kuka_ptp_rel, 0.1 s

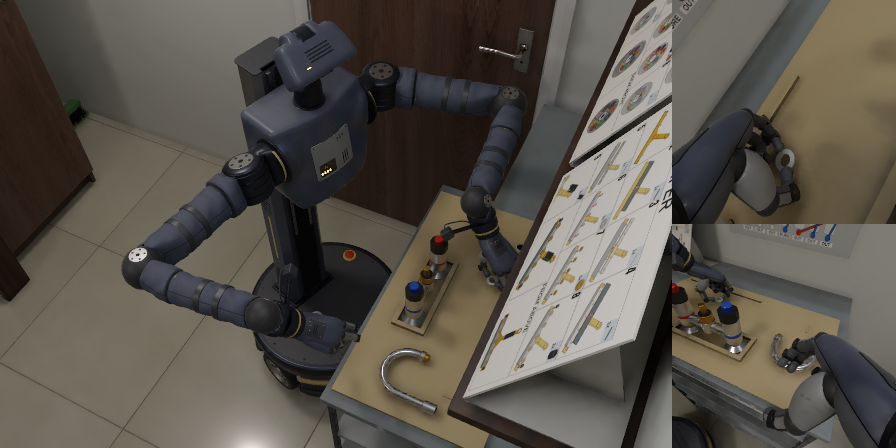R joints 107 86 -102 107 123 -58 -1, 459 -311 141, -20 46 -86, 91 42 1, 54, tips 15 12 124, 24 81 125, 7 81 125, -10 40 66, -22 39 59. L joints 87 36 -96 104 52 -66 68, 580 94 18, 0 0 -100, -99 17 0, 11, tips 18 -28 107, 18 -65 108, 6 -44 66, -10 -40 58, -21 -40 53. Torso joints 617. Base. Camera 1143 -833 1556, -49 40 -77, 69 73 -7

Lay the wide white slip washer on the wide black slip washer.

R: PTP_REL {A1 -0.63, A2 0.11, A3 -0.48, A4 0.11, A5 -0.04, A6 0.88, A7 -0.65}
R: GRIP(54.5)
L: PTP_REL {A1 1.31, A2 -0.31, A3 0.74, A4 0.50, A5 1.47, A6 -1.38, A7 -0.10}
L: GRIP(0.0)
SET_torso({t1 6.5})
